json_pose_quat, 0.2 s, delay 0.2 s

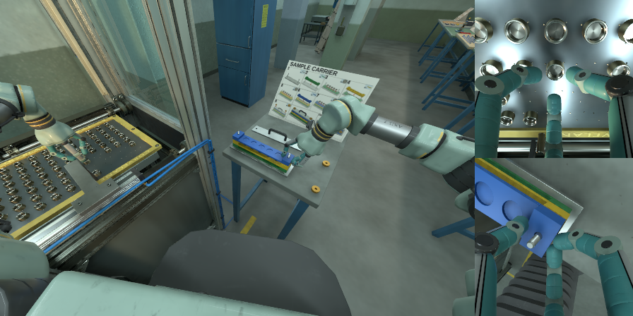R 542 -144 76, 10 29 -95, -51 -81 -30, 21, tips 0 -39 152, 7 4 140, -6 4 139. L 444 692 79, 0 -1 -100, 100 3 0, 32, tips 0 24 147, 20 -12 146, -21 -12 147. Base. Head 8 47. Camera 106 13 534, 67 9 -74, 14 -99 0
{"right": {"position": [0.542, -0.144, 0.076], "rotation": [0.155, -0.951, 0.268, -0.008], "gripper": 0.021, "thumb": [0.000, -0.039, 0.152], "index": [0.007, 0.004, 0.140], "middle": [-0.006, 0.004, 0.139]}, "left": {"position": [0.444, 0.692, 0.079], "rotation": [0.003, 0.696, 0.718, -0.002], "gripper": 0.032, "thumb": [0.000, 0.024, 0.147], "index": [0.020, -0.012, 0.146], "middle": [-0.021, -0.012, 0.147]}, "base": [0.000, 0.000, 0.000], "head": [0.140, 0.821]}

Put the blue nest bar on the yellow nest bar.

{"right": {"position": [0.542, -0.144, 0.073], "rotation": [0.158, -0.950, 0.268, -0.009], "gripper": 0.006, "thumb": [0.000, -0.033, 0.150], "index": [0.010, 0.004, 0.139], "middle": [-0.007, 0.000, 0.137]}, "left": {"thumb": [0.000, 0.023, 0.146], "middle": [-0.021, -0.011, 0.147]}, "head": [0.138, 0.821]}
